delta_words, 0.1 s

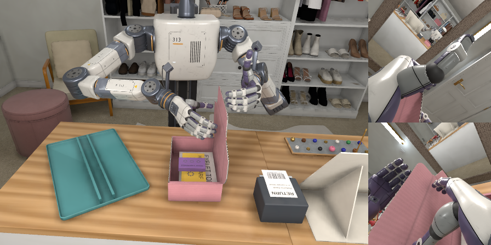R 98 404 719, 97 24 -2, -2 0 -100, 96, tips 15 -22 118, 21 115 119, 4 115 120, -13 115 117, -28 113 96. L 127 303 663, -87 5 -49, -49 2 87, 0, tips 116 -41 50, 21 -54 126, 4 -54 125, -13 -55 121, -26 -59 109. Base. Camera 629, 1 51 86, 100 -2 0

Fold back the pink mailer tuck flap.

R right 3 away 1 ccw 1 tipright 2t500500500i500500500m500500500r500500500l500500501 L left 19 away 1 ccw 1t500500500i500500500m500500500r500500500l504500500
